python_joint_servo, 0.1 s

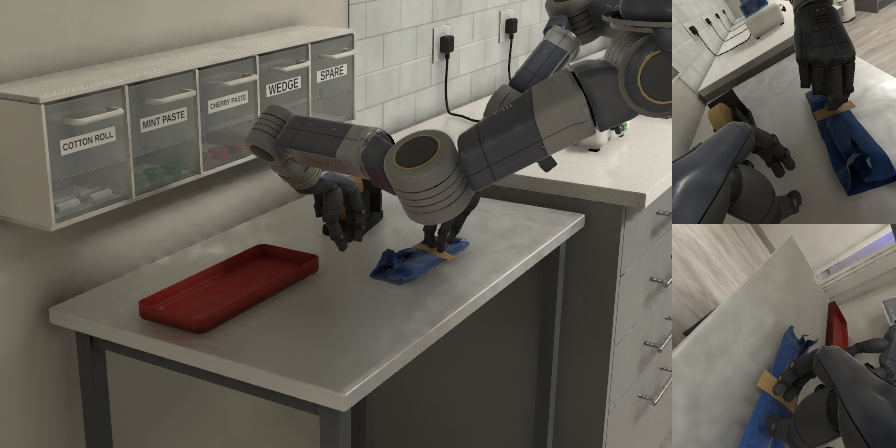R joints 30 86 -118 107 47 -30 16, 429 -1 890, 31 -5 -95, 17 98 0, 21, tips 15 29 125, 24 64 125, 6 66 126, -10 40 66, -21 39 59. L joints 26 66 -68 47 101 -86 -73, 547 114 910, -18 -9 -98, 1 100 -9, 22, tips 15 -29 124, 24 -65 125, 7 -65 125, -10 -40 66, -21 -39 60. Torso joints 607. Base. Camera -152 1496 1443, 44 -84 -31, -89 -46 -1
right.servo_j([0.528, 1.503, -2.060, 1.859, 0.819, -0.516, 0.277])
right.gripper.move(0.021)
right.move_thumb(0.015, 0.029, 0.125)
right.move_index(0.024, 0.064, 0.125)
right.move_middle(0.006, 0.066, 0.126)
right.move_ring(-0.010, 0.040, 0.066)
right.move_little(-0.021, 0.039, 0.059)
left.servo_j([0.462, 1.147, -1.183, 0.829, 1.758, -1.500, -1.274])
left.gripper.move(0.022)
left.move_thumb(0.015, -0.029, 0.124)
left.move_index(0.024, -0.065, 0.125)
left.move_middle(0.007, -0.065, 0.125)
left.move_ring(-0.010, -0.040, 0.066)
left.move_little(-0.021, -0.039, 0.060)
torso.move(0.607)
base.move(0.000, 0.000, 0.000)

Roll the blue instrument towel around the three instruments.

right.servo_j([0.520, 1.497, -2.067, 1.847, 0.819, -0.523, 0.277])
right.gripper.move(0.026)
right.move_thumb(0.015, 0.028, 0.124)
right.move_index(0.025, 0.072, 0.127)
right.move_middle(0.006, 0.067, 0.125)
right.move_ring(-0.010, 0.040, 0.065)
right.move_little(-0.022, 0.039, 0.059)
left.servo_j([0.539, 1.108, -1.234, 0.971, 1.761, -1.486, -1.200])
left.gripper.move(0.021)
